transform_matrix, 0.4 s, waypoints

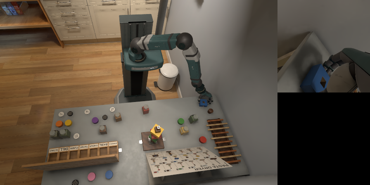R 401 523 24, 32 -1 -95, 20 98 5, 54, tips 15 9 125, 21 79 125, 4 79 126. Base. Camera 896 -115 1115, -50 9 -86, 11 99 3
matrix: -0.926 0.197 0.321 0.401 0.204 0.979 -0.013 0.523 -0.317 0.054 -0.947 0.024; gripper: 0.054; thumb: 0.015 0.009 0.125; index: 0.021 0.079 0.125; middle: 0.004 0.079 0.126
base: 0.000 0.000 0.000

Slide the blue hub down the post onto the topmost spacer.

matrix: -0.927 0.197 0.319 0.401 0.203 0.979 -0.013 0.521 -0.314 0.053 -0.948 0.044; gripper: 0.037; thumb: 0.016 0.026 0.123; index: 0.020 0.070 0.124; middle: 0.004 0.074 0.124
base: 0.000 0.000 -0.001
